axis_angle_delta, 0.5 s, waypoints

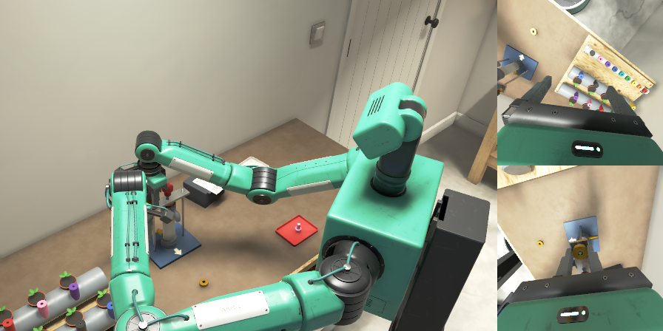R 718 -40 236, -1 0 -100, 91 -42 -1, 28. L 584 242 350, 0 0 -100, 0 100 0, 110. Base. Camera 14 989 1346, 28 -74 -61, -91 -41 7

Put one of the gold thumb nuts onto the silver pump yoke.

right position: 0.0 0.0 0.0; rotation: -0.99 -0.09 -0.14 0.1; gripper: 4.3
left position: 0.0 0.0 0.0; rotation: 0.70 -0.71 0.03 0.1
base: 0.0 0.0 0.0
